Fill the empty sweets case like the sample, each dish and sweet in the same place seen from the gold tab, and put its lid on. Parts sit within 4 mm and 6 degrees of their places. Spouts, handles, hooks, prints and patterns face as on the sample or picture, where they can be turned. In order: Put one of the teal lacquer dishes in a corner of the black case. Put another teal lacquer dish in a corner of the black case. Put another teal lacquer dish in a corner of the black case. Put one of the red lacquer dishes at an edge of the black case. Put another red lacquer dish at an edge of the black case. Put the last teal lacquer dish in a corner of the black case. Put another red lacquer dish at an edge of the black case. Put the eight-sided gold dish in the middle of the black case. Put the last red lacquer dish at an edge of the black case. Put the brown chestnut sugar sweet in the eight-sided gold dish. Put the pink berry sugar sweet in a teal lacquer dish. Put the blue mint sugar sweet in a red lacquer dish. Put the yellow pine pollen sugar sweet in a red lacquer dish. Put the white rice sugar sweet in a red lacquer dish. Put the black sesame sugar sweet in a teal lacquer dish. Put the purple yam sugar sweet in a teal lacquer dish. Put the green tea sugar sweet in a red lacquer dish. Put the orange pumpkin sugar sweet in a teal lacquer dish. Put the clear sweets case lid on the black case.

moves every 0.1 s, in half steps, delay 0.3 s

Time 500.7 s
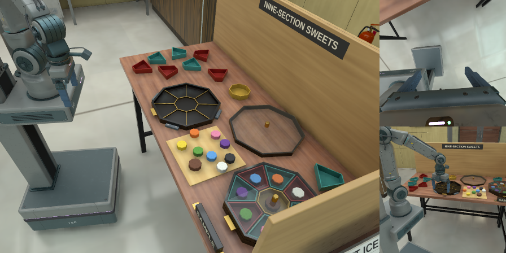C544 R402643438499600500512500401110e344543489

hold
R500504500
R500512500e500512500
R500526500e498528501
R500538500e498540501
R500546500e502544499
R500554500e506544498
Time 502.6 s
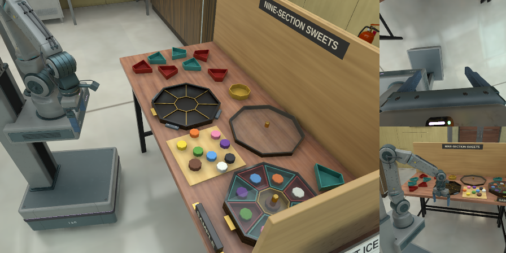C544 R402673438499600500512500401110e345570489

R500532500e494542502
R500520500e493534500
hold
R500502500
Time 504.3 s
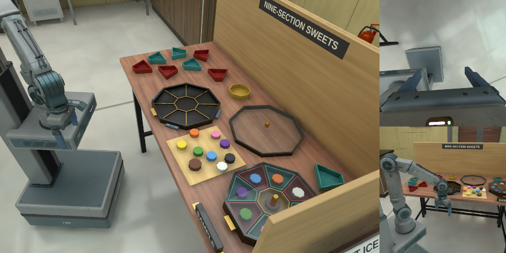C544 R390683426499600500494500400110e343583487

B500500443
B500500456
B500500472
B500500487
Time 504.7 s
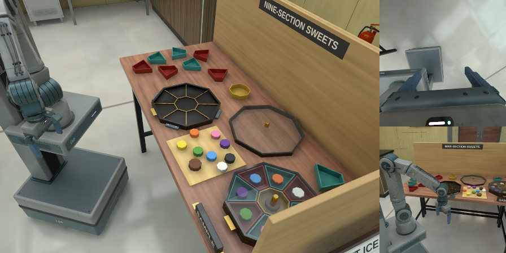C544 R376683416499600500473500404110e342583485

R503500500 B504500496
B511500496
B521500490
B529500483
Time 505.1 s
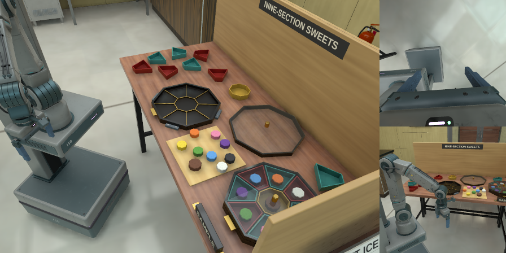C544 R370683413499600500466500406110e341583485

B538499478
B545499474
B552499472
R499500498 B558498470
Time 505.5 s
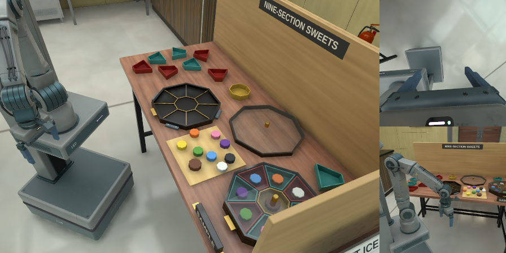C544 R377683409499600500463500407110e348583482

B563498466
B567498464
B570498464
B572497461
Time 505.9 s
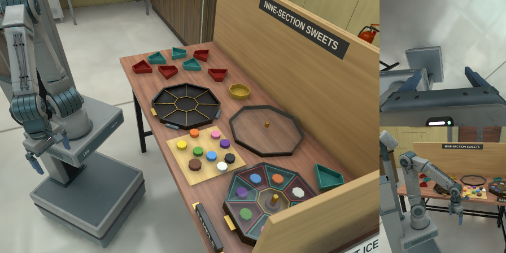C544 R390683397499600500455500411110e367583473

B572497460
B572497462
B570497464
B568497465
